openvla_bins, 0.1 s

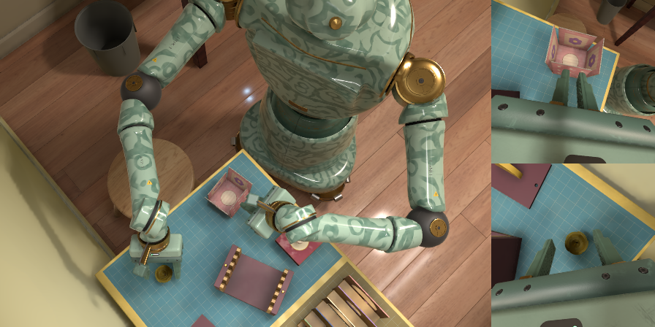R -197 258 1217, 1 72 69, -100 1 0, 61. L 7 95 1244, -51 -15 85, 61 -75 24, 14. Base. Camera 1310, 0 -30 -95

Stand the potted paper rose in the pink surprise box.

128 130 133 128 128 127 133 128 128 128 128 128 128 31 128 128 128
